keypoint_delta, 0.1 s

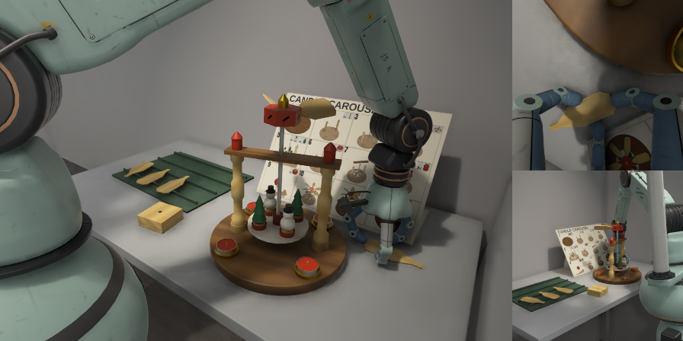R 243 399 526, 0 100 -1, 19 1 98, 45, tips 0 -32 133, 25 14 132, -27 17 132. Base. Camera 399, 0 40 92, 100 -1 0

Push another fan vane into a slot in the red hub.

R500497500503500515497499486t500504499i498499499m504495498 B500500500
